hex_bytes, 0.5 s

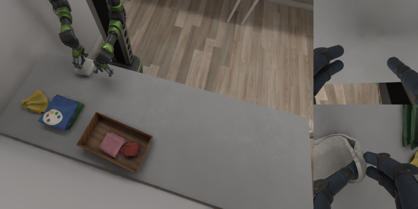R -573 937 640, -23 83 -52, -32 -56 -76, 2, tips 0 -13 147, 12 5 147, -12 6 147. L -379 960 605, 0 100 0, -91 0 42, 60, tips 0 39 146, 12 -38 147, -12 -38 147. Base. Camera 1835, 1 94 34, 100 -1 0

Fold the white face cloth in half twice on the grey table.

7CB6CA78A7038217D2FFF80080080080080080080080080080080080080080080085F800800800800800800800800800800800800
